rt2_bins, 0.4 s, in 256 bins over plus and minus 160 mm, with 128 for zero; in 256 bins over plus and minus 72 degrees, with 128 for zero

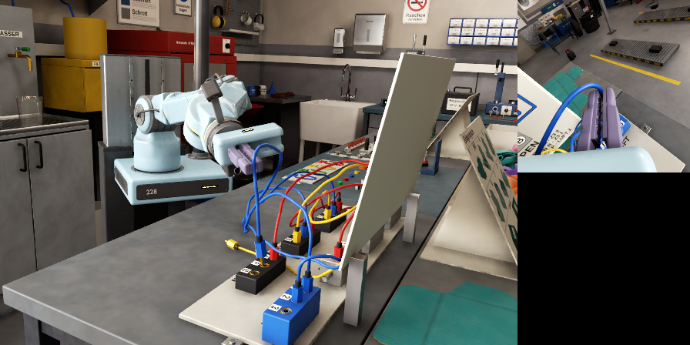R 938 -83 247, 98 -5 -17, -8 -98 -18, 4. Camera 1506 -349 393, -87 43 -24, 43 90 4

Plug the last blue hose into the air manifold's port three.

0 145 141 122 128 128 128 254
